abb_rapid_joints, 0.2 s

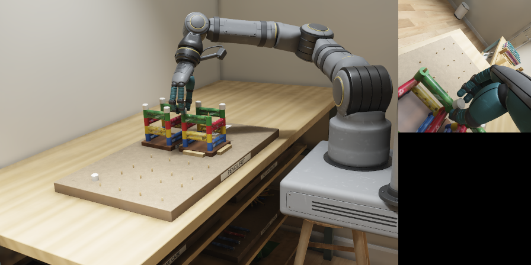R joints 56 75 99 92 -44 77 -57, 469 80 939, 0 0 -100, -7 100 0, 22, tips 12 22 105, 18 56 106, 3 56 105. Torso joints 477. Base. Camera -145 999 1230, 50 -81 -31, -86 -52 -5
MoveAbsJ [55.9,74.8,99.1,91.6,-43.6,77.4,-57.0], vmax, fine, tool0;
g_MoveTo 21.7;
Set_thumb [12.2,22.1,104.8];
Set_index [17.5,56.4,105.5];
Set_middle [2.7,56.4,105.1];
Set_torso [477.1];
Set_base [0.0,0.0,0.0];

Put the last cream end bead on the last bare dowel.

g_MoveTo 27.1;
Set_thumb [12.3,19.6,104.7];
Set_index [17.5,59.7,105.4];
Set_middle [2.7,58.8,105.0];
